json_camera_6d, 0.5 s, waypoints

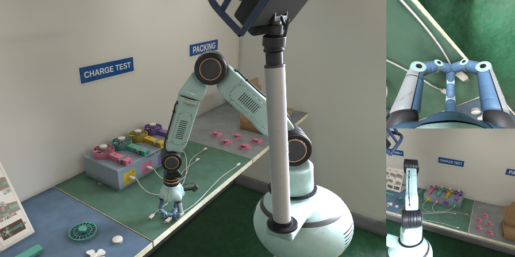R -78 337 1265, 0 93 38, -31 36 -88, 0, tips 0 -5 132, 7 4 133, -5 3 133. Base. Camera 796, -1 -92 -38
{"arm": {"position": [-0.078, 0.337, 1.265], "rotation": [0.950, 0.115, -0.291, -0.313, 0.359, -0.879], "gripper": 0.000, "thumb": [0.000, -0.005, 0.132], "index": [0.007, 0.004, 0.133], "middle": [-0.005, 0.003, 0.133]}, "base": [0.000, 0.000, 0.000]}

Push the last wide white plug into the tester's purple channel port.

{"arm": {"position": [-0.068, 0.290, 1.263], "rotation": [0.901, 0.168, -0.400, -0.434, 0.331, -0.838], "gripper": 0.009, "thumb": [0.000, 0.007, 0.123], "index": [-0.010, -0.006, 0.118], "middle": [0.012, -0.006, 0.118]}, "base": [0.000, 0.000, 0.000]}
